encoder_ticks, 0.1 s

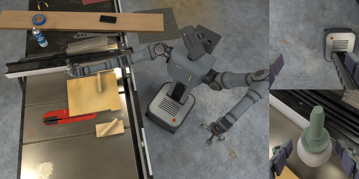R joints 50 45 52 -15 -89 63, 507 -748 77, -9 -73 -68, -99 12 0, 80. L joints 4 144 112 143 -76 13, 402 336 229, 0 0 -100, 0 -100 0, 106. Torso joints 616. Camera 885 128 1460, -34 -24 -91, -58 81 0
2617,2555,2641,1877,1040,2760,80,2091,3689,3318,3676,1181,2193,106,616

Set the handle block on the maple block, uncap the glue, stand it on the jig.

2621,2554,2637,1874,1041,2758,46,2090,3690,3318,3676,1181,2193,106,616
